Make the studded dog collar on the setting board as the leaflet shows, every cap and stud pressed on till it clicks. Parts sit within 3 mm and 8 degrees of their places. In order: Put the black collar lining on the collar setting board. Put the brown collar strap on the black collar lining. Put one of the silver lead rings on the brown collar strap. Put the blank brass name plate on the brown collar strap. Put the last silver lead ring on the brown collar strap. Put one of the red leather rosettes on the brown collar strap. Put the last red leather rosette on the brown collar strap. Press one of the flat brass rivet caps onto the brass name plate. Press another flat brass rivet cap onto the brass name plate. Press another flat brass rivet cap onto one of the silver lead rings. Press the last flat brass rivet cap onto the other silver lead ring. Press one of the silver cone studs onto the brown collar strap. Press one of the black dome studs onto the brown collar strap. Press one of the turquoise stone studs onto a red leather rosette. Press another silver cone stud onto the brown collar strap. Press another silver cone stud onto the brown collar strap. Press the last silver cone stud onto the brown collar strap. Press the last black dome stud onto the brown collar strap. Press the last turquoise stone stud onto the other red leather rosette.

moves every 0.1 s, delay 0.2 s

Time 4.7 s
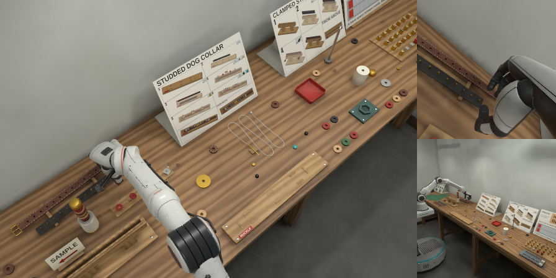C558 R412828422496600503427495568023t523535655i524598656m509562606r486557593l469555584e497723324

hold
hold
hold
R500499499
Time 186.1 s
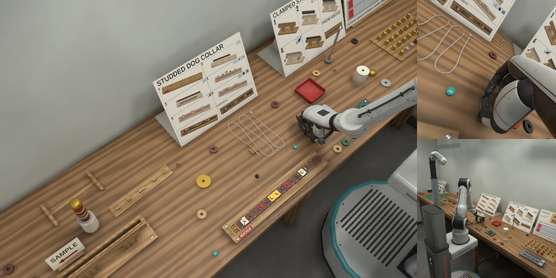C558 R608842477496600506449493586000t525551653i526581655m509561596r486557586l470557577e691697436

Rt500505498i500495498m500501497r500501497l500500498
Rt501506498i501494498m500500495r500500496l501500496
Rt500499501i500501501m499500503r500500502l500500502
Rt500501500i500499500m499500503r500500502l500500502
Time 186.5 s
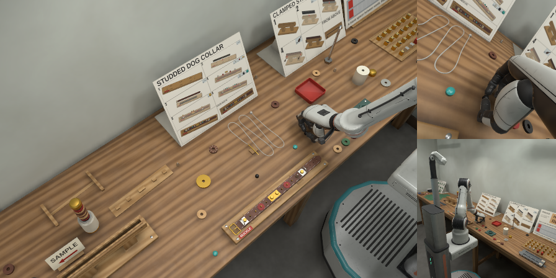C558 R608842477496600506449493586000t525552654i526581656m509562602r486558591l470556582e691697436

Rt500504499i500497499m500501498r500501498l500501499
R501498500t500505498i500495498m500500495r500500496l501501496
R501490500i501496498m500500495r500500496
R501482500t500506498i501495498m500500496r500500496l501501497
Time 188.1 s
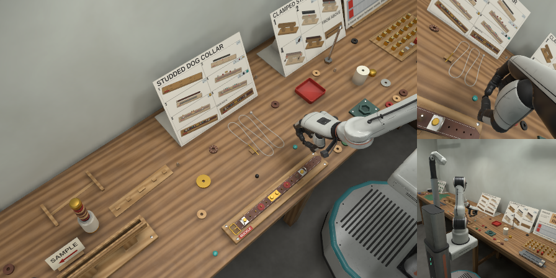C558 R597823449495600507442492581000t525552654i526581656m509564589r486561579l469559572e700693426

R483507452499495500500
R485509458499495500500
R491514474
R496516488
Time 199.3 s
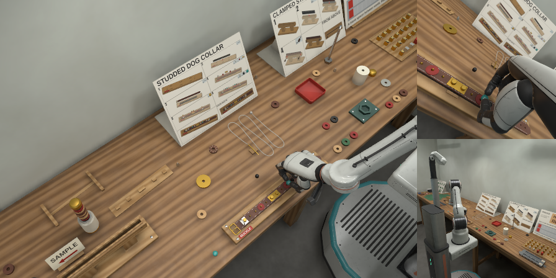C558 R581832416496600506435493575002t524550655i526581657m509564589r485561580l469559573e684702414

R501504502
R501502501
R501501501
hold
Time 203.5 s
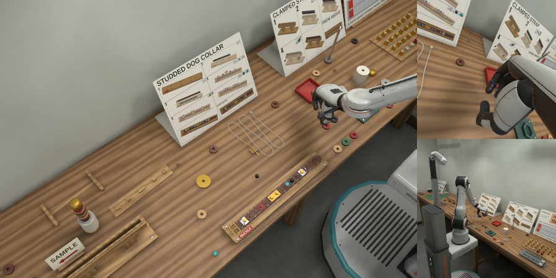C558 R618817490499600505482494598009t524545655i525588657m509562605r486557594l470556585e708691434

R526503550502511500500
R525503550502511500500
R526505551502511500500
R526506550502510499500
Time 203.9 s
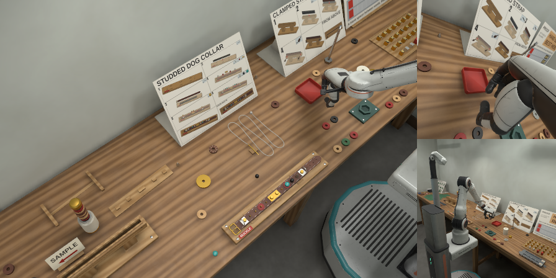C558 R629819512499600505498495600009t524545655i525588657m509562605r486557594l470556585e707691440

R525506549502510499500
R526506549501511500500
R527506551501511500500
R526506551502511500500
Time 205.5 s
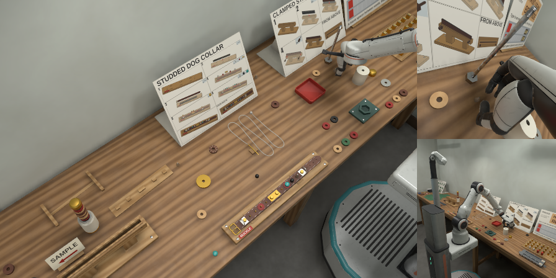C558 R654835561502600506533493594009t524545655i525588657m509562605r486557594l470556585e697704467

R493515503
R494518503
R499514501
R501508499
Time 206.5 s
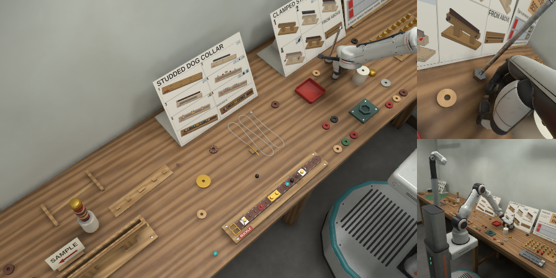C558 R652842562502600506533493594008t524546654i525588657m509562605r486557594l470556585e693708470

R501499500t500503500i500494500
Rt500503500i501494500
Rt500503500i501494500
R501499499t500499500i500499499
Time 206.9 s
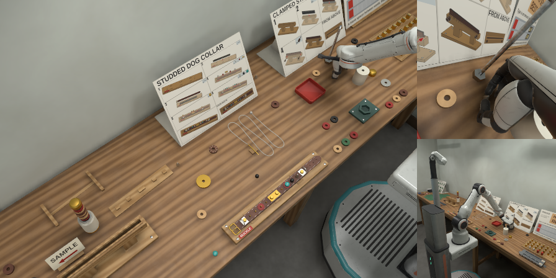C558 R652842562502600506533493594000t524550655i526581657m509562605r486557594l470556585e693708470

Rt500501499i500498498m500500499r500500499l500500499
Rt501503498i501496497m500500496r500500496l501500497
Ri501497498m500500495l501501496
Rt500504498i500497499m500500495r500500496l501501496
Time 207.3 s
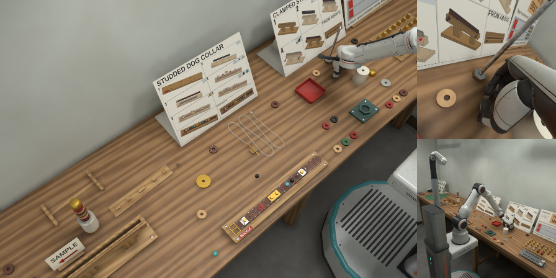C558 R652842562502600506533493594000t524550654i526579656m509562604r486557592l470556583e693707470

Rm500500496r500501496l500501497
Rm500500496l500501497
R501497500i501497499r499501497
R501490500t501503499
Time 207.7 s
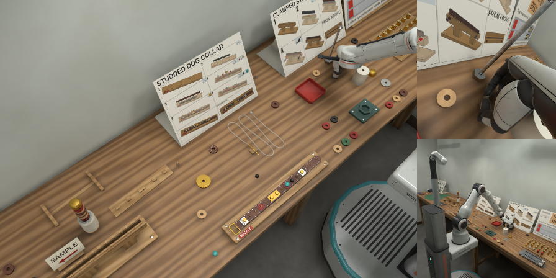C558 R652842562502600506533493594000t524551654i526579656m509562597r486558587l470557578e693707470

R501481499
R500475498t501504499i500496499m500501498r500501498l500500498
R500473497t500505498i500495498m500501497r500501497
R499474493t501506498i501494497m500501496r500501497l500501497
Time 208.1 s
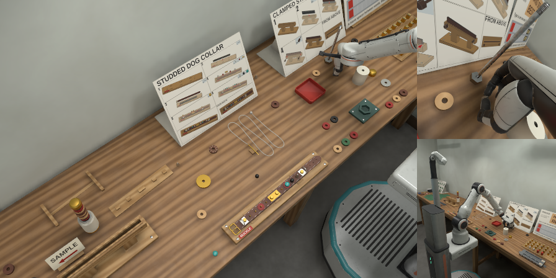C558 R652835562502600506533493594000t525551654i526579657m509562596r486558585l469558577e695704467

R497477486500499500500m500501496r500501497
R494482476500496500500r500501497l500501498
R492487467500493500500m500500498r500502498
R489491456500491500500l501501499
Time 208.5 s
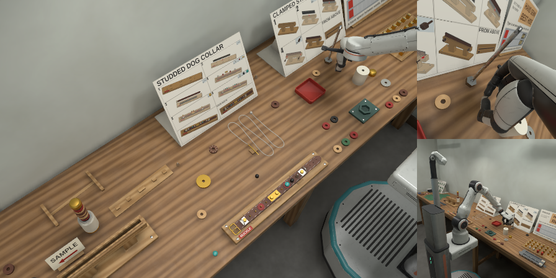C558 R650826556502600507531493595000t525551654i526578657m509564591r486560581l469559574e699699460

R487493448499490500500
R486495445499490500500
R486496445499490500500
R486495445499490500500
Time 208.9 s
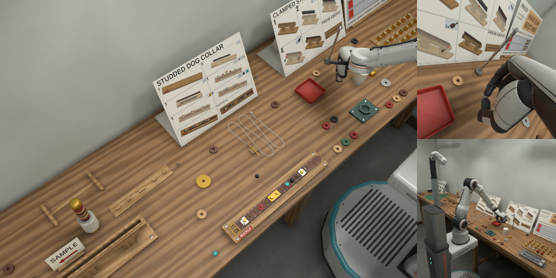C558 R645822535501600508517492598000t525551654i526578657m509563590r486561580l469560573e705694448

R487495446498490500500
R486495445498490500500
R485496445498490500500
R484496446498490500500
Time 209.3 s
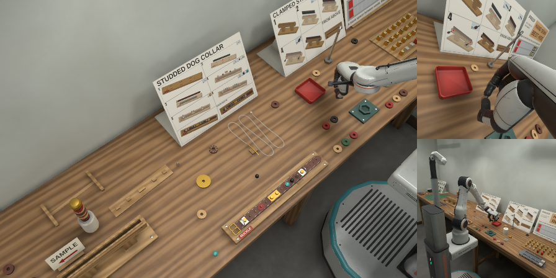C558 R638820512500600509502491600000t525551654i526578657m509563590r486561580l469560573e711690438

R482497446498489500500
R480498447498489500500
R478499448498490500500
R475500449498490500500
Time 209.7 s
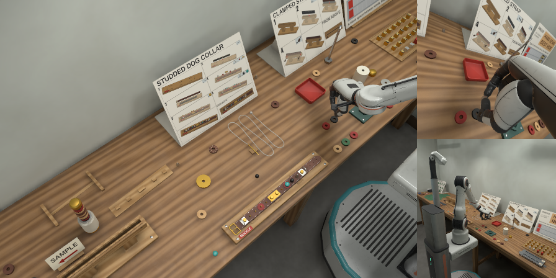C558 R630819489499600509487491599000t525551654i526578657m509563590r486561580l469560573e715689432

R473501450497489500500
R472503452497489500500
R469503453498490500500
R467504455498490500500
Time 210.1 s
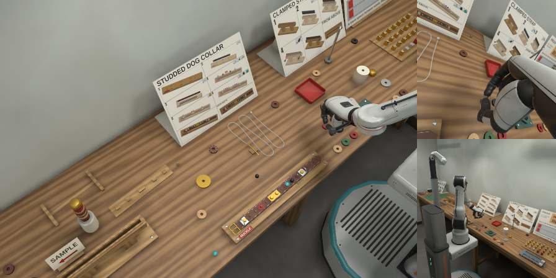C558 R619819467498600508472492596000t525551654i526578657m509563590r486561580l469560573e712690429

R465504455498489500500
R465504456498489501500
R466504457499490501500
R465505457499490501500
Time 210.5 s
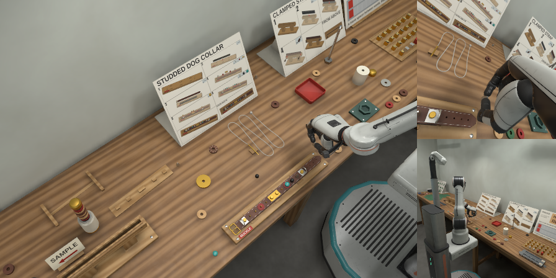C558 R604821447498600508458492590000t525551654i526578657m509563590r486561580l469560573e702692425

R465505456498490501500
R465504456498490501500
R466504458499490501500
R468505460499490501500
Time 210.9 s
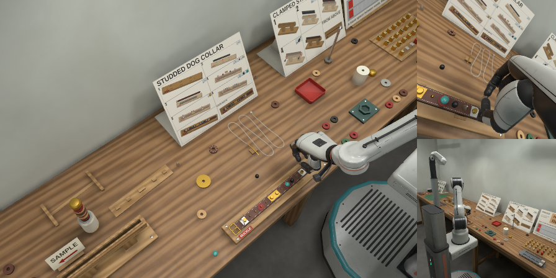C558 R589823428497600507445493583000t525551654i526578657m509563590r486561580l469560573e692697419

R473507465499491501500
R482512477499494501500
R491516489
R497511497
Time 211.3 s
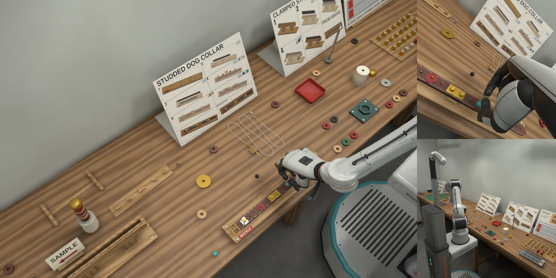C558 R578827413496600507435493576000t525551654i526578657m509563590r486561580l469560573e683702413

R499503500
hold
hold
R499504499
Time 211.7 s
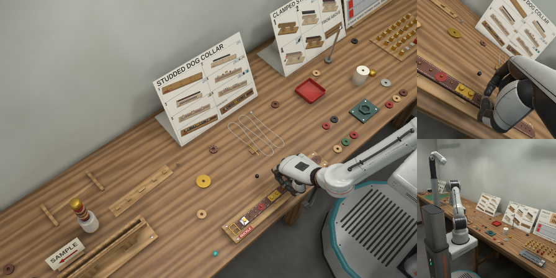C558 R577830413496600506435493576000t525551654i526578657m509563590r486561580l469560573e682704413

R497508498
R497508499
R499506501
R501505502
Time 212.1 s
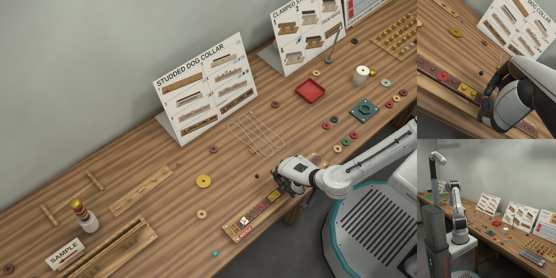C558 R575833412495600506435493576000t525551654i526578657m509563590r486561580l469560573e679705412

R501504502
hold
R501501501
hold
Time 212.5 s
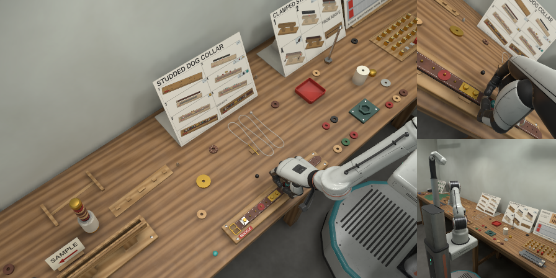C558 R575834412495600506435493576000t525551654i526578657m509563590r486561580l469560573e679706412

hold
R501505501t501510496i501491496
R501508501t502513495i502489495
R501511501t502513495
R501513502r499500499
R501512502i502488494m500501499
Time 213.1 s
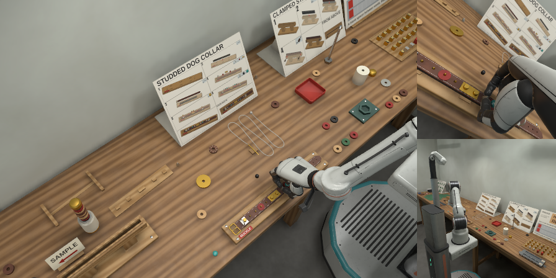C558 R575835412495600505435492576000t525551654i526578657m509563590r486561580l469560573e678706412

R501512502
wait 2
R501507502t501506498i501494497l500500499
R501504502t500501500i500499500l500500501
R501503502t500499500i500501500l500500501
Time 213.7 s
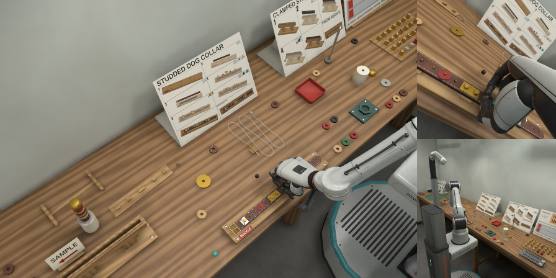C558 R575835412494600505435492576000t525551653i527578656m509564589r485561580l469560573e678706412

Rt500498500i500502500l501500500
Rt500497500i500503500l501500500
Rt500497500i500503500
Rt500493502i498510501m500498506r500498505l501497503
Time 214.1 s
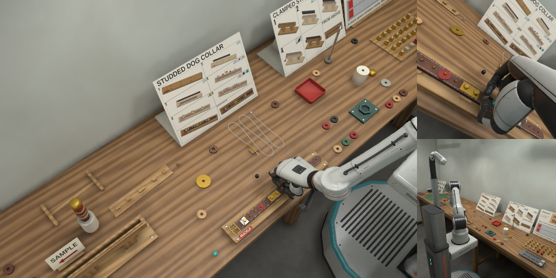C558 R575836412495600505435493576002t525549653i527579656m509564589r485561580l468560573e678706412

Rt500492503i498511501m500497510l500499505
Rt500492503i498510501m500497511r501496506l501498507
R502500500i499503500m500500509r500499507
R502493500t500494502i500498500m500501506r500499506
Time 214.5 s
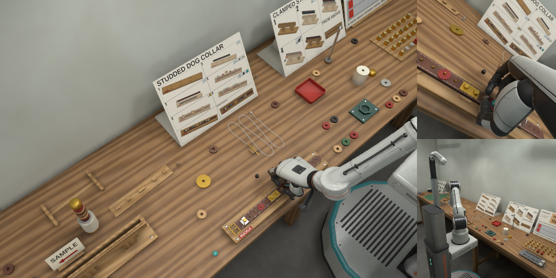C558 R575836413495600505435493576010t525544653i525590657m509561597r485559584l468558577e678706412

R502484501t499495502r500501505l500500502
R502478505t499501500i500497500m500500502r500500503l500500502
R503477511t500505499r500500503l500500502
R503483520500500499500t500506499
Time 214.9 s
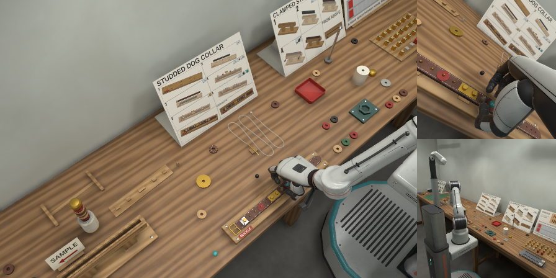C558 R575831413495600505435493576016t524538656i525590657m509562604r486557592l469557582e681704413

R504490529l501499501
R507495541501500499500t500502500l501499501
R509498550502500499500l501499501
R508499552501500499500
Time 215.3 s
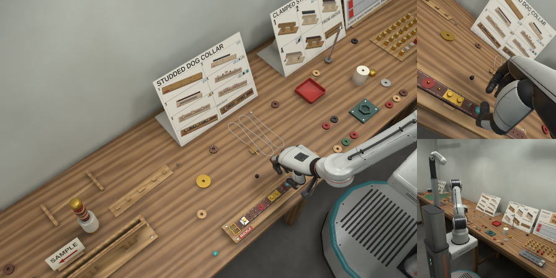C558 R577825423496600506435493576010t524544655i525589657m509561605r486557594l469556583e685700419

R508500553501500499500
R509499553502501499500
R509499553
R508499554502500499500
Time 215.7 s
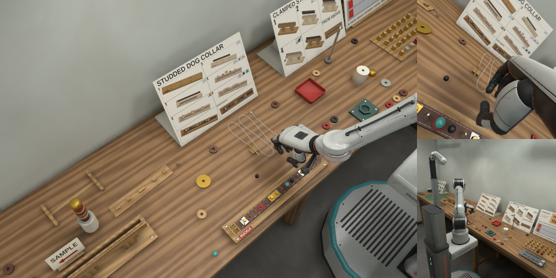C558 R580825446498600507435494575009t524545655i525589657m509561605r486557594l470556584e688698427

R506499554502500499500
R503499554502501499500
R501499554
R498498553502500500500
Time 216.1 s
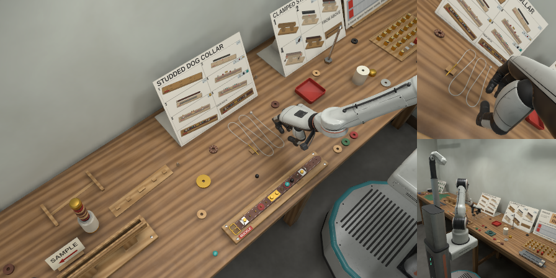C558 R583826469501600508435494575009t524545655i525589657m509561605r486557594l470556584e688698434

R496499553503500499500
R493499553
R490499553502501500500
R487498552502501500500
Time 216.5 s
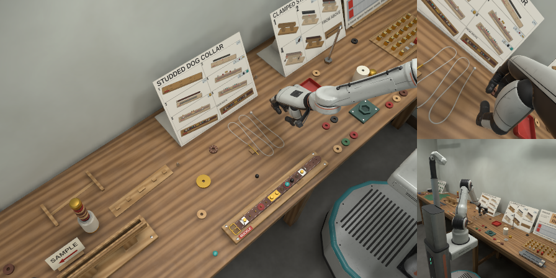C558 R581826492503599510434494575009t524545655i525589657m509561605r486557594l470556584e684702443

R485498551503500499500
R484498551
R483498551502500500500
R483498551502501500500
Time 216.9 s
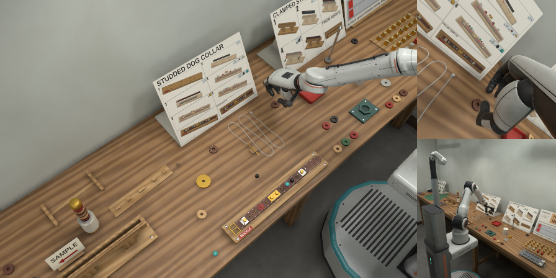C558 R575826515505599512434495575009t524545655i525589657m509561605r486557594l470556584e677709452

R483498551503501500500
R483498550
R483500548502500500500
R486507540502500500500
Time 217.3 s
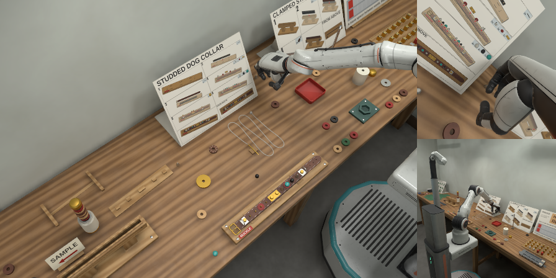C558 R568826537507599513435495576009t524545655i525589657m509561605r486557594l470556584e670720463

R490515529
R494519515
R497518506
R499511501
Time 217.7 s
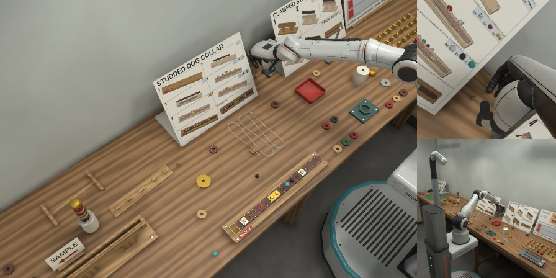C558 R563830553508599513435495576009t524545655i525589657m509561605r486557594l470556584e665733470

hold
hold
hold
hold
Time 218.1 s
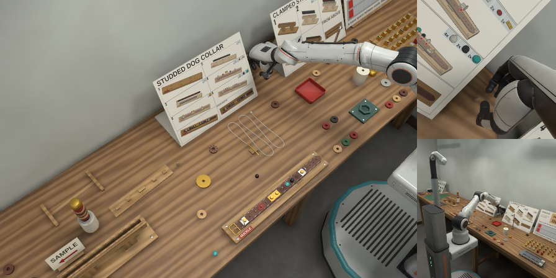C558 R562834554508599514435494576009t524545655i525589657m509561605r486557594l470556584e664734471

R499507498501500500500
R497515497
R497519497501500500500
R499514499
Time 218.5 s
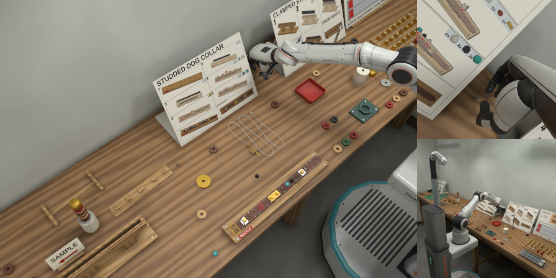C558 R561837553508599515435493575009t524545655i525589657m509561605r486557594l470556584e663736471

R501508499
hold
hold
hold
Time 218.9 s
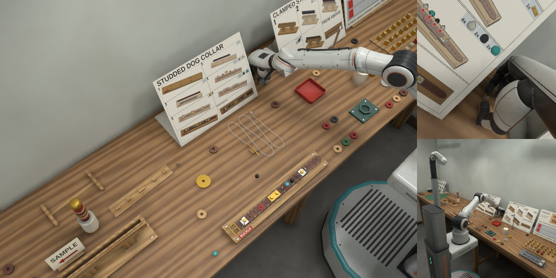C558 R560842553508598516435493575009t524545655i525589657m509561605r486557594l470556584e662738471

hold
hold
R502499499
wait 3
R501498502t500504500i501495500
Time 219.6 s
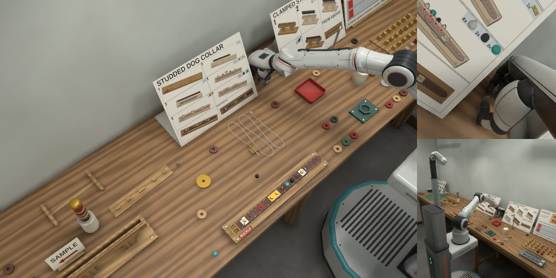C558 R561842553507598516435493575009t524545655i525589657m509561605r486557594l470556584e662738471

R501498503
R502499502t500504500i501495500
Rt500503500i500495500
Rt500503500i500495500
Rt500503500i500495500
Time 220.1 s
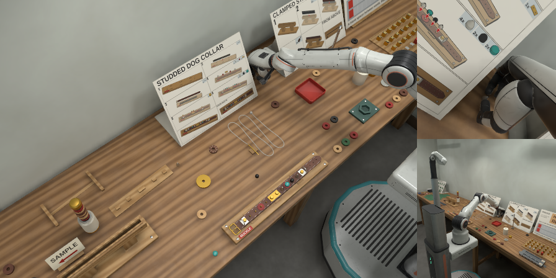C558 R561842553508598516435493575002t524549655i526583657m509561605r486557594l470556584e662738471

Rt500504500i501495500
Rt500500499i500498499r500500499
Rt501502498i501497497m500500497r500501497l500500498
Rm500500495r500500496l501500496
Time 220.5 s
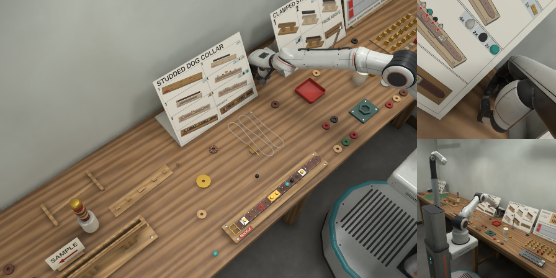C558 R561842554507598516435493575000t524551656i526579658m509561605r486557594l470556584e662738471

Rt501505498i501496498r500500496
Rm500500495r500500496l501501496
R501497500r500501496
R501489500m500501497l500501498
